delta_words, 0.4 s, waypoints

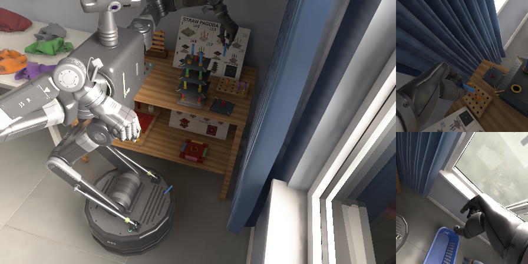R -160 597 572, 0 100 -1, 99 -1 -16, 23, tips 15 20 125, 15 73 125, 7 44 74, -10 40 66, -22 39 59. L 195 694 1339, 1 100 1, -76 0 65, 0, tips 15 -38 124, 16 -60 125, 7 -45 64, -10 -42 58, -22 -41 53. Base. Camera 1757, 6 70 71, 100 -8 0

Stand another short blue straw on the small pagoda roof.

R right 0 tipaway 0t500500500i500500500m500500500r500500500l500500500 L left 91 up 51 near 43 cw 4 open 1t501493498i501506498m500500500r500500500l500500500 B500500500
